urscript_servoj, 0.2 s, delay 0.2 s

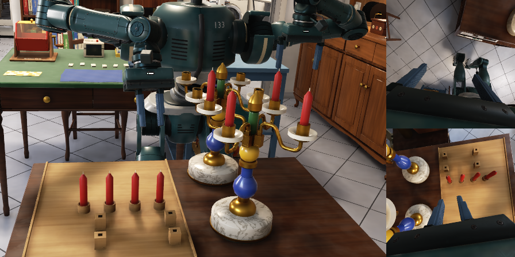R joints 110 43 -104 96 -93 70 46, 566 -190 184, 42 7 -91, 14 -99 -1, 31. L joints 136 77 -99 135 -56 107 -117, 259 282 253, 0 0 -100, 0 -100 0, 110. Torso joints 321. Base. Camera 1520 -290 543, -91 19 -36, 18 98 7
servoj([1.9218, 0.7518, -1.8100, 1.6822, -1.6255, 1.2295, 0.8099]) # right
rq_move(184) # right
servoj([2.3782, 1.3368, -1.7236, 2.3524, -0.9769, 1.8754, -2.0458]) # left
rq_move(0) # left
set_torso([0.321])
set_base([0.000, 0.000, 0.0000])

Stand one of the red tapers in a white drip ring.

servoj([1.7992, 0.6336, -1.8576, 1.4591, -1.6441, 1.0905, 0.7000]) # right
servoj([2.3798, 1.3362, -1.7224, 2.3516, -0.9743, 1.8768, -2.0451]) # left
